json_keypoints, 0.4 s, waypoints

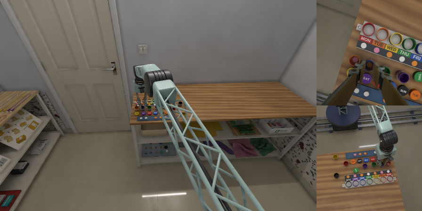R 1097 285 62, 1 0 -100, 19 -98 0, 26. Camera 66 204 870, 78 -5 -62, -6 -100 0
{"arm": {"points": [1095.3, 284.3, 182.2, 1092.4, 307.3, 62.2, 1101.4, 262.0, 62.2]}}

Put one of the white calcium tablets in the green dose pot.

{"arm": {"points": [1061.1, 287.3, 192.9, 1059.0, 312.4, 73.1, 1068.7, 264.1, 72.9]}}
